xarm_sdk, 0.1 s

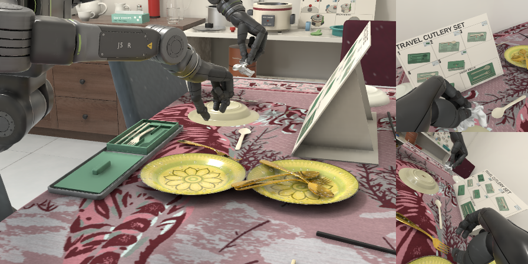R 475 -207 878, 17 18 -97, 66 71 25, 25, tips 15 27 124, 24 67 125, 6 67 125, -10 40 66, -21 39 59. L 573 114 925, -11 -36 -93, -96 28 0, 0, tips 19 -40 125, 26 -51 126, 6 -42 123, -10 -42 56, -22 -42 51. Base. Camera 479 -1302 1197, -3 95 -32, 100 3 -1
right.set_servo_cartesian([474.9, -206.8, 877.6, 165.3, 0.1, 137.1])
right.set_gripper_position(225)
right.move_thumb(15.3, 26.5, 124.2)
right.move_index(23.9, 66.7, 124.8)
right.move_middle(6.3, 67.2, 125.2)
right.move_ring(-9.8, 40.1, 66.1)
right.move_little(-21.4, 38.6, 59.1)
left.set_servo_cartesian([572.9, 114.3, 924.5, -179.9, -22.3, -106.6])
left.set_gripper_position(0)
left.move_thumb(18.7, -39.8, 125.1)
left.move_index(25.6, -50.5, 125.7)
left.move_middle(5.9, -42.3, 122.9)
left.move_ring(-10.0, -42.5, 56.2)
left.move_little(-22.1, -42.0, 51.0)
base.move(0.0, 0.0, 0.0)

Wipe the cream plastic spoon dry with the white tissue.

right.set_servo_cartesian([474.8, -206.5, 877.7, 165.4, 0.2, 137.1])
right.set_gripper_position(228)
right.move_thumb(15.5, 26.5, 124.2)
right.move_index(23.9, 66.9, 124.9)
right.move_middle(6.3, 67.1, 124.4)
right.move_ring(-9.8, 40.1, 66.2)
right.move_little(-20.8, 38.7, 58.7)
left.set_servo_cartesian([579.6, 148.8, 950.9, -179.8, -25.2, -107.6])
left.move_thumb(16.0, -51.4, 121.2)
left.move_index(22.6, -43.5, 123.0)
left.move_middle(6.1, -43.3, 123.2)
left.move_ring(-10.1, -42.4, 56.0)
left.move_little(-21.7, -42.1, 51.0)
base.move(0.0, -0.1, 0.0)
